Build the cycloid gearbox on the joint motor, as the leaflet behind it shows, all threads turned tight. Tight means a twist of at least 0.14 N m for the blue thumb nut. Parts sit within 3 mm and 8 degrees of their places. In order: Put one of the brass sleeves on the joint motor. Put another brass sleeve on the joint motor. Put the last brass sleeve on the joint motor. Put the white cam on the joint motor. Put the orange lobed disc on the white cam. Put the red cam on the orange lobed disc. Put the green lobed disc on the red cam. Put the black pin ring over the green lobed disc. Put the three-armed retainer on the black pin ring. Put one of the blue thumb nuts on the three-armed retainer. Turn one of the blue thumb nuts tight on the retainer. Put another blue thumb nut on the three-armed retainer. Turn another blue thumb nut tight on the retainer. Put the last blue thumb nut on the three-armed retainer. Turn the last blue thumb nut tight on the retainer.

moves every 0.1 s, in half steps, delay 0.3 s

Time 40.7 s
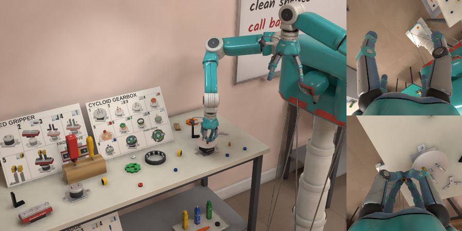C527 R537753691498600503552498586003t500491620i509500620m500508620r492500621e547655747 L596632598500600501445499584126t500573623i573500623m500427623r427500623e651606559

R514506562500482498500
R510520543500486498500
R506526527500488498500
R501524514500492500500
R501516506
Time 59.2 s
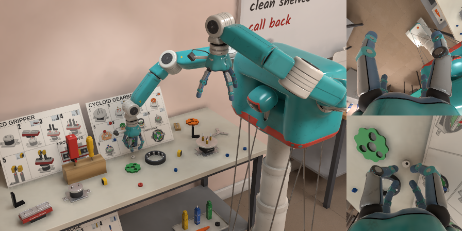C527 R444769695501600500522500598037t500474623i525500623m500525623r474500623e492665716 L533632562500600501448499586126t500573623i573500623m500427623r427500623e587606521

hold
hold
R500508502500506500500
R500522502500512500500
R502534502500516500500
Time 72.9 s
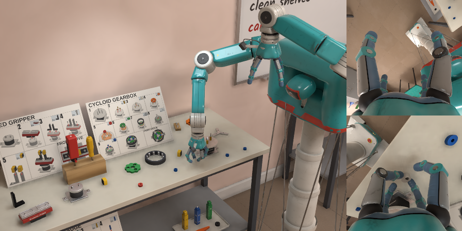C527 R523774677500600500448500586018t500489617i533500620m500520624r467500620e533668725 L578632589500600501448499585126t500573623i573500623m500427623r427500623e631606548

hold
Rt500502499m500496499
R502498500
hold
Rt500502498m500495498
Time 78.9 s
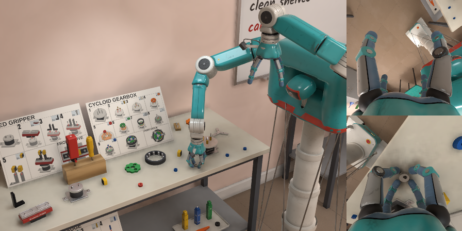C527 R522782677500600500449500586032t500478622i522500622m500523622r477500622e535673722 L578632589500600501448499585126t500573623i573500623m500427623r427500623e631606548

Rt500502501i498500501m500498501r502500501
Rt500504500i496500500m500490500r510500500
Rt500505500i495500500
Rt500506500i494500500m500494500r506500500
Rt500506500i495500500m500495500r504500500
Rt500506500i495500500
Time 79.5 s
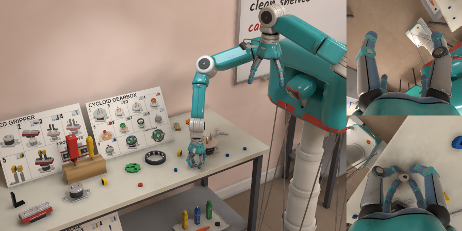C527 R522782677500600500450500586034t500476624i524500623m500524624r477500623e535673723 L578632589500600501448499585126t500573623i573500623m500427623r427500623e631606548

Rt500512494i484500492m500483491r517500491
R501504506t500520487i471500481m500470480r530500480
R501500504t500513492i479500488m500478487r522500487
R503484503t500506497i487500494m500487494r513500494
R503466503t500509496i483500491m500482491r517500491
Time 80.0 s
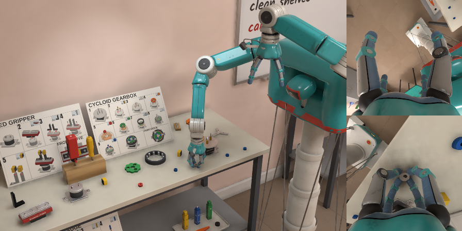C527 R522782677500600500450500586017t500485623i516500623m500515623r485500623e535673722 L578632589500600501448499585126t500573623i573500623m500427623r427500623e631606548

R503442505t500510495i481500489m500480489r518500490
R507424513m500481489
R512414528t500509495i483500491m500483490r517500491
R522412544i484500492m500484491r516500492e500430562
R530418559t500508496i485500492r515500492e507430566
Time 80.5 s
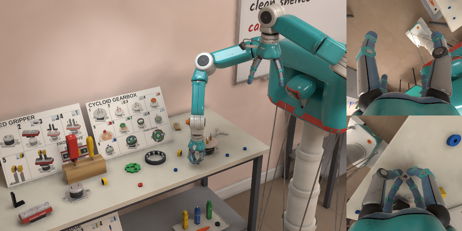C527 R522776677500600500450500586015t500485622i516500622m500514622r487500622e533668725 L578632589500600501448499585126t500573623i573500623m500427623r427500623e631606548

R532428569m500485492e517436574
R535442574t500507496i486500493r514500492e525446576 Le500500500
R538456579500502500500m501486492e532456577
R538476578m501486493r514500493e533468564
R534492570i485500492m501485492r514500492
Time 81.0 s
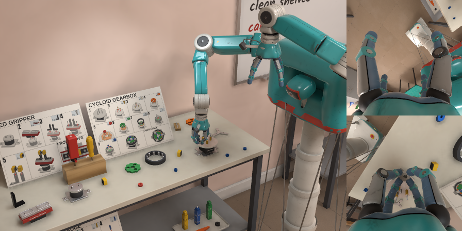C527 R528754690500600500450500586015t500485622i516500622m500514622r486500622e534650742 L578632589500600501448499585126t500573623i573500623m500427623r427500623e631606548

R526510553t500508496i484500491m501484491r516500491
R519522537t500509496i483500491m501483491
R511526520m501483491
R504524509m501483491
hold
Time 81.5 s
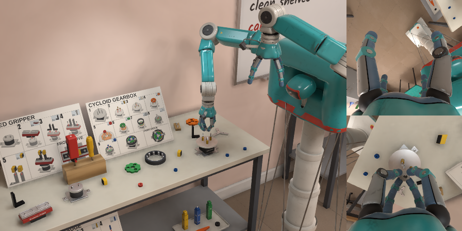C527 R536749707499600500451500587015t500485622i516500622m500514622r487500622e542643758 L578632589500600501448499585126t500573623i573500623m500427623r427500623e631606548

R500502500t500508496i485500492m501484491r515500492
Rt500507496i486500493m501485492
Rm501486492r514500493
Rt500506497m501486493
Rm501485492
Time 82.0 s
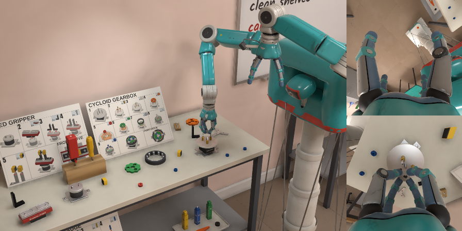C527 R538754711500600500450500587015t500485622i516500622m500514622r487500622e542645758 L578632589500600501448499585126t500573623i573500623m500427623r427500623e631606548

Rt500508496i485500492m501484491r516500491
Rm501484491
Ri502500499r499500498
Ri508500499r492500499
hold
Ri508500498m500485492r492500498
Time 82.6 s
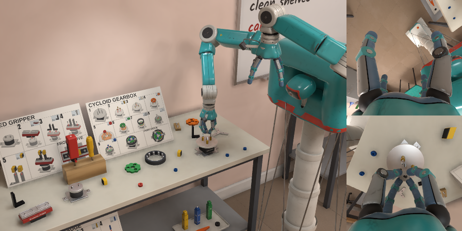C527 R537754711500600500450500587015t500485622i516500622m500514622r487500622e542646758 L578632589500600501448499585126t500573623i573500623m500427623r427500623e631606548

R502498502i512500501r490500501
Ri514500502r487500502
Ri515500502r486500502
Ri510500501m500486493r487500501
hold
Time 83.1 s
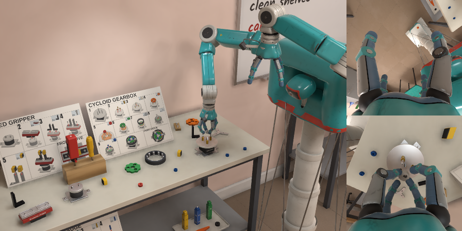C527 R537754711500600500450500587015t500485622i524500621m500513622r478500620e542646758 L578632589500600501448499585126t500573623i573500623m500427623r427500623e631606548

hold
hold
R498504502500502500500
R499510504
R499512504
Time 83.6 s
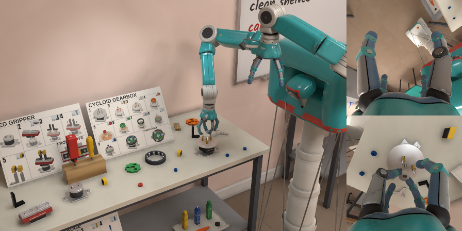C527 R538755711500600500450500587015t500484622i540500623m500513622r461500623e542646758 L578632589500600501448499585126t500573623i573500623m500427623r427500623e631606548

R501512504
R502516502
R502520500
R500522500
R502524500
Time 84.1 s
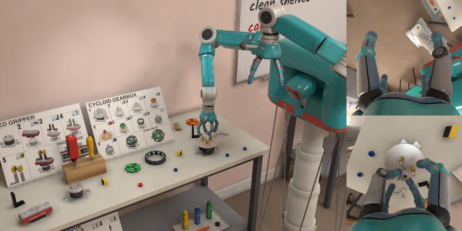C527 R537757712500600500451500587015t500484622i540500623m500513622r460500623e541647758 L578632589500600501448499585126t500573623i573500623m500427623r427500623e631606548

R500522502
R500518502
R500516500
R500514500
R500510500
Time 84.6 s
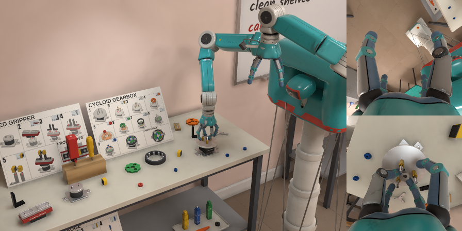C527 R537764712500600500451500587015t500484622i540500623m500513622r460500623e540652756 L578632589500600501448499585126t500573623i573500623m500427623r427500623e631606548

R500506500
R500502500r498500500
Rr497500500
Rr496500500
Rr495500500
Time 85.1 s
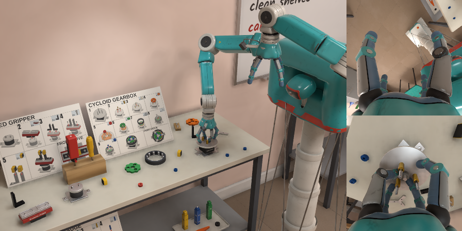C527 R537767712500600500451500587015t500484622i540500623m500513622r460500623e540655755 L578632589500600501448499585126t500573623i573500623m500427623r427500623e631606548

Rt500507497m500489495
Rt500502499m500496499r501500500
Rt500499500m500501500
Rt500498500i502500500m500502500r501500500
Rt500497500i504500500m500503500r498500500
Rt500496500i506500500m500504500r496500500
Rt500478500i515500500m500523500r487500500
Rt500466500i526500500m500538499r476500500
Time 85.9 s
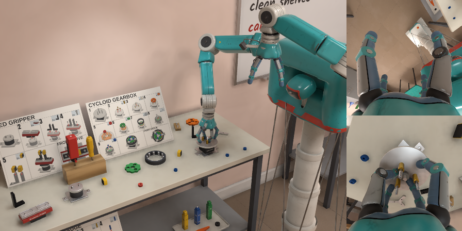C527 R537767712500600500451500587018t500483622i540500623m500515623r458500622e540655755 L578632589500600501448499585126t500573623i573500623m500427623r427500623e631606548

Rt500459497i533500497m500545496r469500498
Ri528500495m500539494
Rt500495500i505500500m500528494r496500500
Rt500507502i490500502m500502501r508500502
Rt500509502i485500503m500488504r512500502
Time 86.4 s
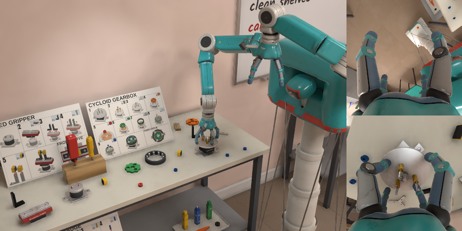C527 R537767712500600500451500587082t500450623i565500623m500545622r436500623e540655754 L578632589500600501448499585126t500573623i573500623m500427623r427500623e631606548

Rt500505501i488500501m500484505r511500501
Rt500504501i491500500r509500500
Rt500504500i492500500r508500500
Rt500496501i497500500r502500500
Rt500492500i494500500r505500500
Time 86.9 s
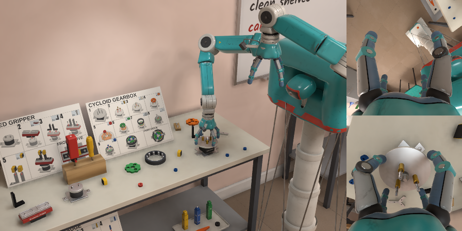C527 R537768712500600500451500587098t500446623i563500623m500558622r437500623e540655754 L578632589500600501448499585126t500573623i573500623m500427623r427500623e631606548

Rt500502501i488500501m500488500r511500501
Rt500507501i487500501m500486500r513500501
Rt500507500i490500501m500489500r509500500
hold
R502500500
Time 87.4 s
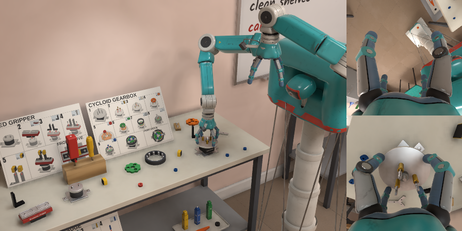C527 R537768712500600500451500587098t500442623i556500623m500553623r445500623e540655754 L578632589500600501448499585126t500573623i573500623m500427623r427500623e631606548

R502486500
R502468500t500499500i504500500m500510500r498500500
R502440500i505500499
R503422505500502500500e512444524
R511422528500508500500e525434537
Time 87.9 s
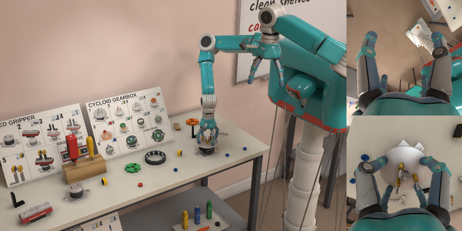C527 R537766712500600500451500587079t500449624i547500624m500542623r453500623e540654755 L578632589500600501448499585126t500573623i573500623m500427623r427500623e631606548

R518434553500512498500i501500500e543444554
R528460578500514498500e555456561
R533486593500516500500
R531500600500516500500
R525504601500516500500
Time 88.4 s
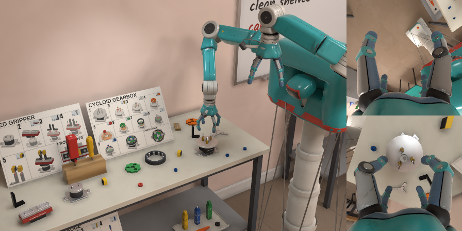C527 R539749717500600500456500590089t500448624i552500623m500551623r448500623e546640764 L578632589500600501448499585126t500573623i573500623m500427623r427500623e631605548

R513512602500518500500
R498520601500518500500
R483528598500518500500
R472534594500520500500
R465538588500518500500
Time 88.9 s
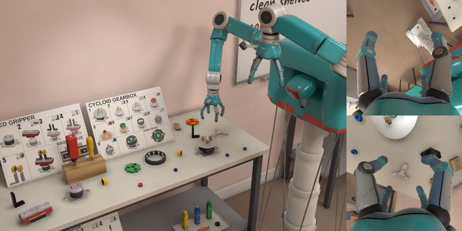C527 R545749744500600500470500595090t500448624i552500623m500552623r448500623e560633777 L578632589500600501448499585126t500573623i573500623m500427623r427500623e631606548

R457540583500518500500
R453542580500518500500
R450542577500516500500
R453538566500512500500
R459536556500512500500
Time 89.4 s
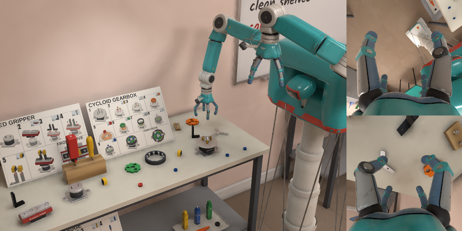C527 R537759768500600500487500599090t500448624i552500623m500552623r448500623e560636777 L578632589500600501448499585126t500573623i573500623m500427623r427500623e631606548

R465530545500510500500
R469522536500506500500
R476516528500504502500
R486512520500504502500
R494504510
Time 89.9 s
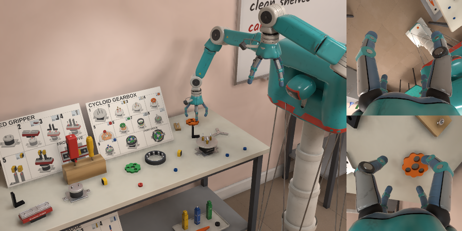C527 R526768784500600500498500600090t500448624i552500623m500552623r448500623e557651776 L578632589500600501448499585126t500573623i573500623m500427623r427500623e631606548

R499500504500500500500
R500498500
hold
hold
R500508502500510500500
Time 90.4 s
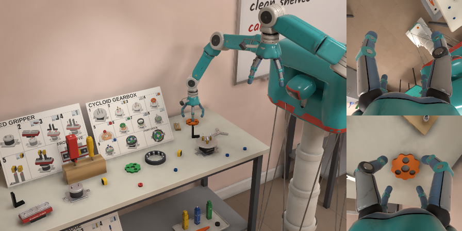C527 R521772790500600500501500600090t500448624i552500623m500552623r448500623e557657775 L578632589500600501448499585126t500573623i573500623m500427623r427500623e631606548

R498518502500522500500
R500524502500528500500
R500524502500530500500
R500524502500528500500
R502524502500522500500
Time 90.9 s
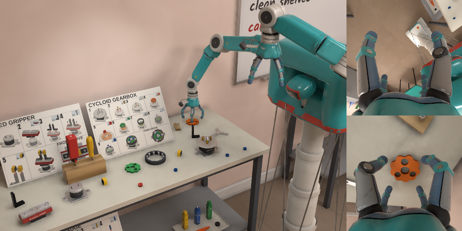C527 R521775790500600500512500599090t500448624i552500623m500552623r448500623e557660775 L578632589500600501448499585126t500573623i573500623m500427623r427500623e631606548

R500518500
R500512500
R502506500
R502504502500500500500
hold
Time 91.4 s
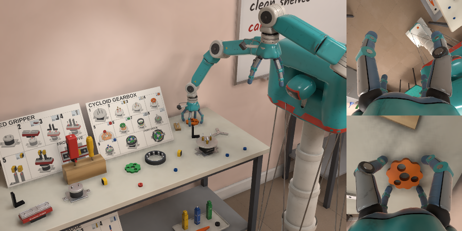C527 R521781790500600500530500595090t500448624i552500623m500552623r448500623e556667772 L578632589500600501448499585126t500573623i573500623m500427623r427500623e631606548

Rm500501500
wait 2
Rt500508499i491500500m500491500r508500500
Rt500503499i494500500m500494500r505500500
Rt500513499i478500498m500478498r522500498
Rt500525495i462500490m500462490r538500490
Rt500536488i451500479m500452479r549500479
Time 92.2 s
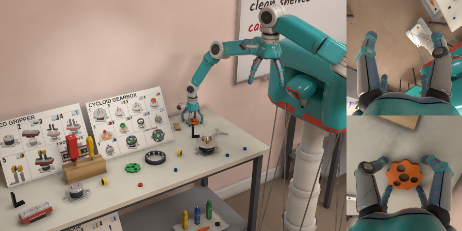C527 R520781791500600500530500595084t500452623i550500623m500550623r450500623e556668772 L578632589500600501448499585126t500573623i573500623m500427623r427500623e631606548

Rt500528491i463500486m500463486r533500488
R503494497t500521495i471500492m500473492r522500494
R503478497t500515497i478500496m500480496r515500497
R502452498500498500500t500511498i483500497m501485497r510500498
R502430491500492500500t500509499i486500498m501488498r507500499
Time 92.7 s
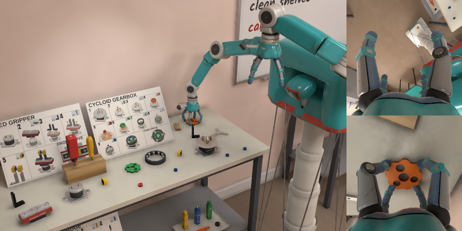C527 R521782791500600500530500595068t500458623i542500622m500540622r462500622e557668772 L578632589500600501448499585126t500573623i573500623m500427623r427500623e631606548

R508420474500486500500t500508499i488500498m501489498r505500499
R511422450500482500500i489500499m501490499
R516430433500478500500i488499498m502489498
R517436420500474500500t500510499i487499498m502487498r508499499
R518440416500474498500i486499498m502486498r509499499
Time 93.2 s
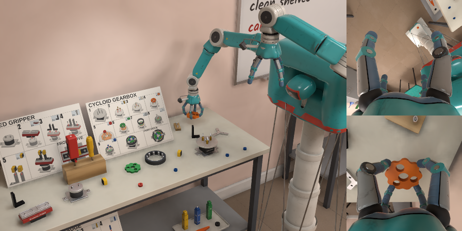C527 R522767786500600500523500597071t500457623i542500623m500541623r460500623e556653775 L578632589500600501448499585126t500573623i573500623m500427623r427500623e631606548

R517444414500474498500i486499498m502486498r509499499
R519450412500472500500i486499498m502487498r509499499
R519456410500472500500i486499498m502487498r508499499
R518462408500472500500i487499498m503487498r508499499
R519466403500470500500i487499498m503488498r508499499
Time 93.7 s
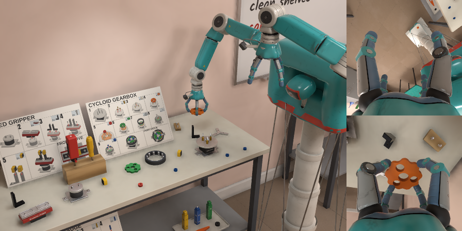C527 R526751764500600500499500600071t500457623i542500623m500541623r460500623e559635777 L578632589500600501448499585126t500573623i573500623m500427623r427500623e631606548

R519474403500472500500i487499498m503488498r507499499e480500484
R521484401500472500500t500509499i487499498m503488498r507499499e468506475
R521492401500472500500i487499498m503488498r507499499
R519498403500474498500i487499498m503488498r507499499
R517506412500478500500i487499498m503488498r507499499
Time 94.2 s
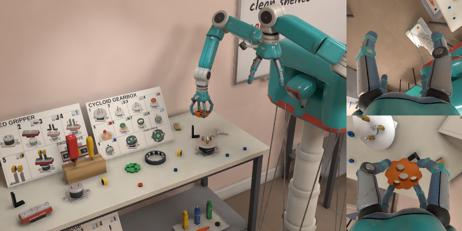C527 R531743738500600500473500596071t500457623i542500623m500541623r460500623e558632775 L578632589500600501448499585126t500573623i573500623m500427623r427500623e631606548

R516522425498482500500t500510499i487499498m503488498r507499499
R512534446498484500500i486499498m503488498r507499499
R507542468500488500500i486499498m503488498r507499499
R505538485500492500500i486499498m503488498r507499499
R503530495500494500500i486499498m504488498r506499499
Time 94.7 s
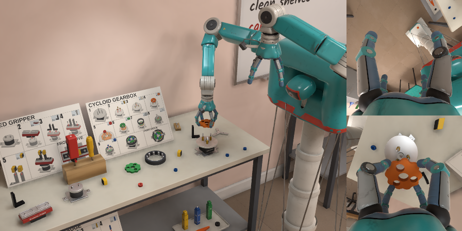C527 R536745716500600500455500589071t500457623i542500623m500541623r460500623e547638765 L578632589500600501448499585126t500573623i573500623m500427623r427500623e631606548

R502518500i487499498m504488498r506499499
Ri487499498m504489498r506499499
Ri486499498m504489498r506499499
Ri486499498m504488498r506499499
Ri486499498m504488498r506499499
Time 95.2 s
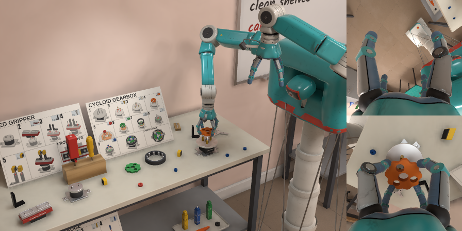C527 R537754712500600500448500585071t500457623i542500623m500541623r460500623e542646759 L578632589500600501448499585126t500573623i573500623m500427623r427500623e631606548

Ri486499498m504488498r506499499
Ri486499498m504488498r506499499
Ri486499498m504488498r506498500
Ri486498498m504488498r506498500
R500502500i486498498m504488498r506498499
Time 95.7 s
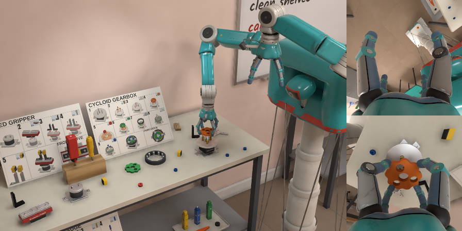C527 R537754712500600500448500586071t500457623i542500623m500541623r460500623e542646759 L578632589500600501448499585126t500573623i573500623m500427623r427500623e631606548

R500506500500502500500i486498498m504488498r506498499
R500510500500504500500i486498498m504489498r506498499
R502514500i486498497m504489498r505498499
R502518500i486498497m504489498r505498499e493512489
R502522500i486498497m504489498r505498499e493514489
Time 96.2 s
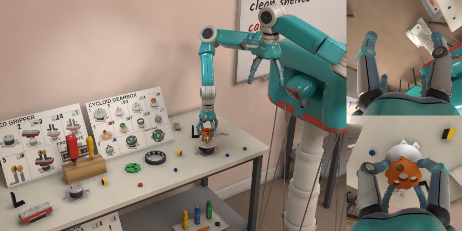C527 R537755711500600500449500586071t500457623i542500623m500541623r460500623e542646758 L578632589500600501448499585126t500573623i573500623m500427623r427500623e631606548

R500522502i486498498m504489498r506498499e493514487
R502520502i486498498m504488498r506498499
R500516502i486498498m504488498r506498499
R502512502i485498497m504488498r506498499
R502506502i485498497m505488498r506498499
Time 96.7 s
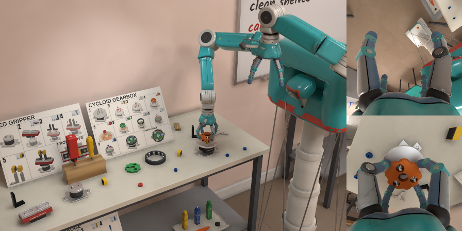C527 R537761711500600500450500586071t500457623i541500623m500541623r459500623e540650756 L578632589500600501448499585126t500573623i573500623m500427623r427500623e631605548

Ri485498497m505488498r506498499
Ri486498498m505488498r506498500
Ri486498498m505488498r505498500
Ri486498498m505488498r505498500
Ri486498498m505489498r506498499
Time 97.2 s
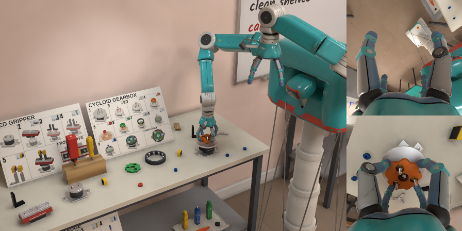C527 R537764712500600500450500586071t500457623i542500623m500541623r460500623e540652755 L578632589500600501448499585126t500573623i573500623m500427623r427500623e631606548

Ri486498498m505489498r505498499
Ri486498498m505489498r505498499
Ri486498498m505489498r505498499
Ri486498497m505489498r505498499
R500498500498498500500i485498497m505489498r505498499
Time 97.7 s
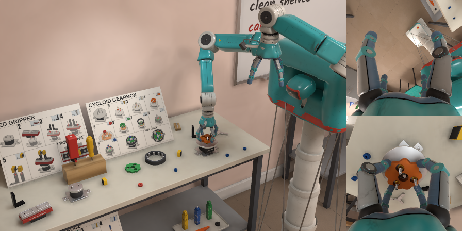C527 R537764712500600500450500586071t500457623i542500623m500541623r459500623e540652755 L578632589500600501448499585126t500573623i573500623m500427623r427500623e631605548

R500502500i485498497m505489498r505498499
R502504502i486498498m505489498r505498500
R502504502i486498498m505489498r505498500
R500502500i486498498m505489498r505498500
R502502500i485498497m505489498r505498499
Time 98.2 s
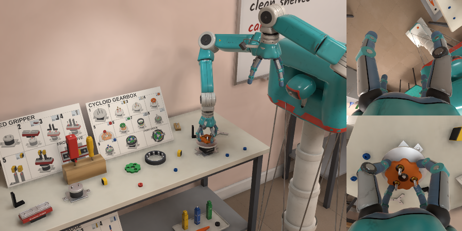C527 R537765712500600499449501586071t500457623i541500623m500541623r459500623e540652755 L578632589500600501448499585126t500573623i573500623m500427623r427500623e631605548

R502500500i485498497m505489498r505498499
Ri486498498m505489498r505498499
Ri487498498m505489498r505498499
Ri486498498m505489498r505498499
R500500502i486498497m505489498r505498499
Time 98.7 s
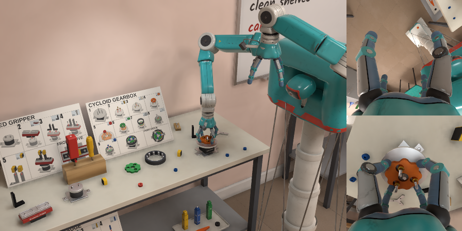C527 R537766712500600499449501586071t500457623i541500623m500541623r459500623e540653755 L578632589500600501448499585126t500573623i573500623m500427623r427500623e631606548

R500504502i485498497m505489498r505498499
R502506500i485498498m505489498r505498500
R502504500i486498498m505489498r505498500
R502502500i486498498m505489498r505498500
Rt500510498i486498498m505489498r506498500
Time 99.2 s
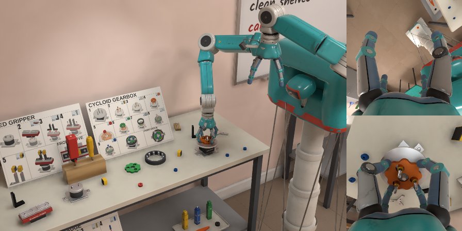C527 R537767712500600500449500586071t500457623i541500623m500541623r459500623e540654754 L578632589500600501448499585126t500573623i573500623m500427623r427500623e631605548

Ri488498498m505489498r505498500
Ri488498498m505489498r505498499
Rt500509499i488498498m505489498r505498500
Rt500504500i494499500m502494500r503499500
Rt500500501i500500501m500500501r500500501
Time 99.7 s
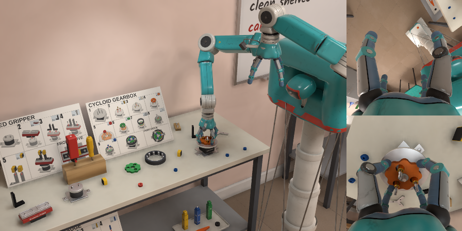C527 R537767711500600500449500586071t500457623i541500623m500541623r459500623e540654754 L578632589500600501448499585126t500573623i573500623m500427623r427500623e631605548

Rt500499500i501500500m500502500r498500500
Rt500498500i503500500m500503500r497500500
Rt500496500i504500500m500504500r496500500
Rt500494500i507500500m500507500r492500500
Rt500496500i508500500m500508500r491500500
Ri507500500m500508500r491500500
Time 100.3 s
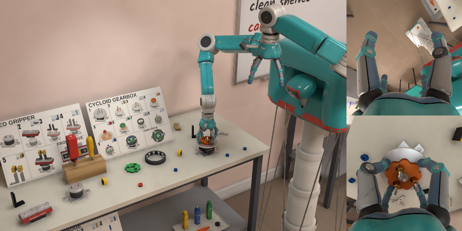C527 R537767711500600500449500586075t500455623i543500623m500543623r458500623e540655754 L578632589500600501448499585126t500573623i573500623m500427623r427500623e631606548

R501500504i505500500r493500500
Ri504500500m500504500r495500500
hold
Ri501500500
R502492502m500501500r501500500
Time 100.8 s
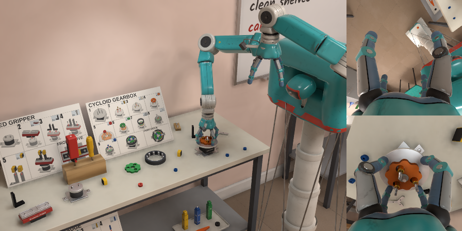C527 R537767711500600500449500586087t500450623i551500623m500551623r449500623e540655754 L578632589500600501448499585126t500573623i573500623m500427623r427500623e631606548

R502480502i498500500r503500500
R500466502500500500500i497500500m500498500
R500454502r503500500
R502450502m500497500
R502456500
